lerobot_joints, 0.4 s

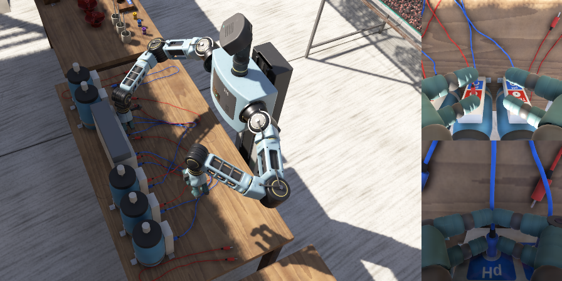R joints 54 52 -70 92 -112 81 126, 489 -273 34, 2 0 -100, -4 100 0, 0, tips 19 -4 107, 19 6 108, -19 12 108, -19 -11 107. L joints 56 71 -42 125 -90 108 139, 382 289 243, 0 0 -100, 0 100 0, 26, tips 19 21 109, 19 -21 109, -19 -21 109, -19 21 109. Torso joints 723. Base. Camera 748 1001 1626, -30 -52 -80, -89 45 5
{"right_j1.pos": 54.2, "right_j2.pos": 52.1, "right_j3.pos": -69.9, "right_j4.pos": 92.2, "right_j5.pos": -112.4, "right_j6.pos": 80.8, "right_j7.pos": 125.8, "right_grip.pos": 0, "right_thumb_x.pos": 18.6, "right_thumb_y.pos": -4.2, "right_thumb_z.pos": 107.2, "right_index_x.pos": 18.6, "right_index_y.pos": 5.9, "right_index_z.pos": 107.7, "right_middle_x.pos": -18.6, "right_middle_y.pos": 11.5, "right_middle_z.pos": 107.6, "right_ring_x.pos": -18.6, "right_ring_y.pos": -11.1, "right_ring_z.pos": 107.2, "left_j1.pos": 55.6, "left_j2.pos": 71.4, "left_j3.pos": -42.1, "left_j4.pos": 125.1, "left_j5.pos": -90.2, "left_j6.pos": 107.9, "left_j7.pos": 139.1, "left_grip.pos": 23, "left_thumb_x.pos": 18.6, "left_thumb_y.pos": 20.9, "left_thumb_z.pos": 109.3, "left_index_x.pos": 18.6, "left_index_y.pos": -21.2, "left_index_z.pos": 109.2, "left_middle_x.pos": -18.6, "left_middle_y.pos": -21.2, "left_middle_z.pos": 109.4, "left_ring_x.pos": -18.6, "left_ring_y.pos": 21.2, "left_ring_z.pos": 109.3, "t1.pos": 723.4, "forward.pos": 0.0, "left.pos": 0.0, "turn_left.pos": 0.0}

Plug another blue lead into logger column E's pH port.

{"right_j1.pos": 54.4, "right_j2.pos": 52.1, "right_j3.pos": -69.9, "right_j4.pos": 92.3, "right_j5.pos": -112.3, "right_j6.pos": 81.1, "right_j7.pos": 125.9, "right_grip.pos": 28, "right_thumb_x.pos": 18.6, "right_thumb_y.pos": -23.6, "right_thumb_z.pos": 109.3, "right_index_x.pos": 18.6, "right_index_y.pos": 23.4, "right_index_z.pos": 109.1, "right_middle_x.pos": -18.6, "right_middle_y.pos": 21.6, "right_middle_z.pos": 109.6, "right_ring_x.pos": -18.6, "right_ring_y.pos": -21.8, "right_ring_z.pos": 109.4, "left_j1.pos": 55.6, "left_j2.pos": 71.4, "left_j3.pos": -42.1, "left_j4.pos": 125.1, "left_j5.pos": -90.2, "left_j6.pos": 107.9, "left_j7.pos": 139.1, "left_grip.pos": 23, "left_thumb_x.pos": 18.6, "left_thumb_y.pos": 21.2, "left_thumb_z.pos": 109.4, "left_index_x.pos": 18.6, "left_index_y.pos": -21.6, "left_index_z.pos": 109.1, "left_middle_x.pos": -18.6, "left_middle_y.pos": -21.1, "left_middle_z.pos": 109.5, "left_ring_x.pos": -18.6, "left_ring_y.pos": 21.3, "left_ring_z.pos": 109.4, "t1.pos": 723.4, "forward.pos": -0.1, "left.pos": 0.0, "turn_left.pos": 0.0}
